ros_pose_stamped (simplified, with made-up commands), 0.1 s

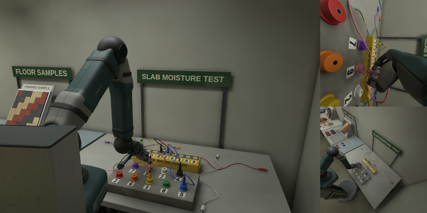R 474 -189 93, 26 -65 -72, 94 35 2, 3, tips 17 33 107, 19 57 109, 6 46 61. Base. Camera -420 -315 597, 96 9 -25, 9 -100 0
pose: {position: {x: 0.4741, y: -0.1889, z: 0.0932}, orientation: {x: 0.534, y: 0.757, z: -0.206, w: 0.316}}
gripper: {position: 0.0027}
thumb: {thumb_x: 0.0165, thumb_y: 0.0335, thumb_z: 0.1074}
index: {index_x: 0.0187, index_y: 0.0566, index_z: 0.1095}
middle: {middle_x: 0.0062, middle_y: 0.0457, middle_z: 0.0611}
base: {forward: 0.0000, left: 0.0000, turn_left: 0.000}

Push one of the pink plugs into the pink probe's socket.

pose: {position: {x: 0.4742, y: -0.1892, z: 0.0932}, orientation: {x: 0.533, y: 0.758, z: -0.205, w: 0.316}}
gripper: {position: 0.0000}
thumb: {thumb_x: 0.0185, thumb_y: 0.0465, thumb_z: 0.1004}
index: {index_x: 0.0214, index_y: 0.0416, index_z: 0.0994}
middle: {middle_x: 0.0062, middle_y: 0.0457, middle_z: 0.0622}
